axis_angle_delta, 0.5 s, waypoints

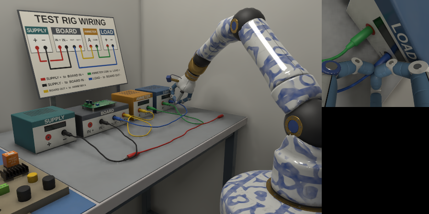R 707 -222 40, 55 6 -83, 49 -83 27, 3, tips 0 -11 132, 6 3 128, -8 6 132. Base. Camera -138 631 323, 72 -65 -25, -67 -74 0

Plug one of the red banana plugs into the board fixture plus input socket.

position: -1.0 -0.1 1.0; gripper: 2.8; thumb: 0.0 -1.1 0.0; index: 1.4 0.8 0.5; middle: -1.0 0.5 0.1
base: 0.0 0.0 0.0
